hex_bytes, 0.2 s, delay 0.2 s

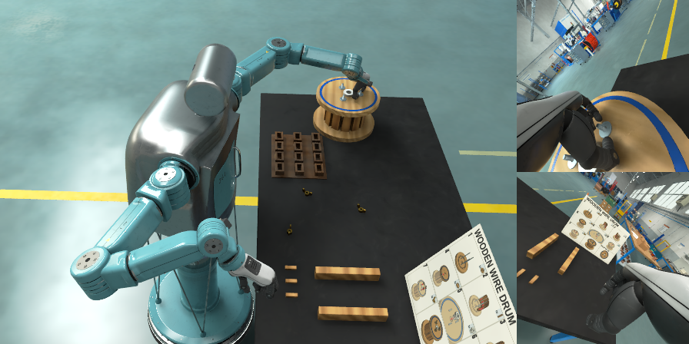R 25 1053 665, 1 100 0, 96 0 -28, 26, tips 15 18 124, 15 75 125, 6 43 74. L 443 1160 1670, 1 100 3, -56 3 -83, 20, tips 16 -22 107, 17 -71 108, 6 -43 71. Base. Camera 2157, 2 69 72, 100 -2 0

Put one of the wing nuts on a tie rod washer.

800800800800800800BC980080080080080080080080080084786C6FB800800800CA2800800800800800800800800800800800800
